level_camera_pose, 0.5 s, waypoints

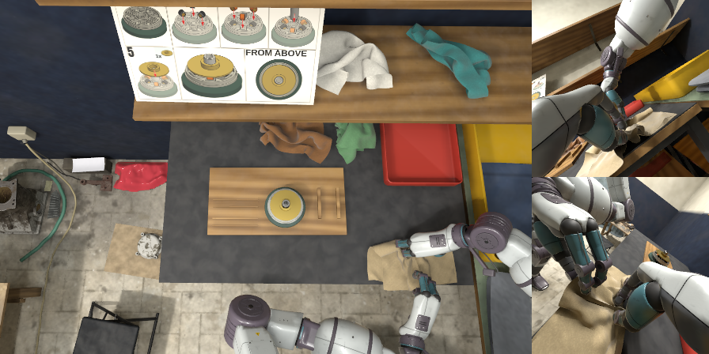R 455 1178 82, 0 100 -1, -100 0 -4, 13, tips 21 41 153, 30 74 154, 6 75 154. L 461 1165 -14, 18 71 68, -18 70 -69, 4, tips 22 -46 153, 30 -70 154, 6 -70 155. Base. Camera 1209, 0 97 26, 100 0 0
R614794270500600499400500496013t500500500i500500500m500500500 L615791246518571568482570431004t500500500i500500500m500500500 B500500500

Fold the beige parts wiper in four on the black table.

R615787270499600499400499496031t500490500i500510500m500510500 L613791241516578560480562424021t500510500i500490501m500489500
